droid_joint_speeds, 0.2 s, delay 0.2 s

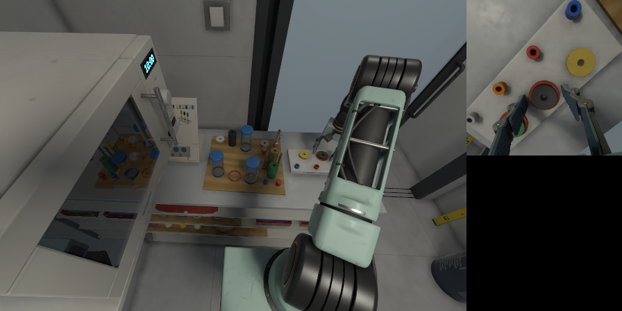R joints 21 60 -7 75 9 45 -1, 570 -258 51, 0 0 -100, 50 87 0, 68. Torso joints 392. Base. Camera -6 139 760, 61 3 -79, 5 -100 0

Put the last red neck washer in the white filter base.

[-0.08, -0.37, 0.02, 0.26, -0.07, 0.11, -0.08, 0.51, 0.000, 0.000, 0.000, 0.00]
